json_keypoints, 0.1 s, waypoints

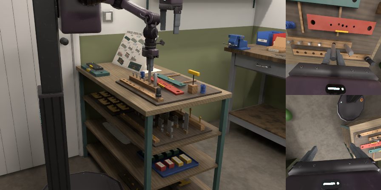R 339 -372 1236, 0 0 -100, 0 100 0, 110. L 455 114 953, 0 0 -100, 18 -98 0, 18. Base. Camera -157 -1420 1361, 33 89 -33, 94 -34 1
{"right": {"points": [339.3, -372.3, 1355.8, 339.0, -437.0, 1235.6, 339.0, -307.0, 1235.9]}, "left": {"points": [454.6, 113.3, 1072.7, 458.6, 95.4, 952.6, 451.7, 132.3, 952.8]}, "base": [0.0, 0.0, 0.000]}

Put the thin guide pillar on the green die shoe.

{"right": {"points": [339.5, -371.6, 1356.2, 339.4, -436.5, 1236.1, 339.4, -306.5, 1236.2]}, "left": {"points": [451.9, 134.4, 1102.1, 454.9, 125.6, 982.1, 449.4, 144.8, 982.2]}}
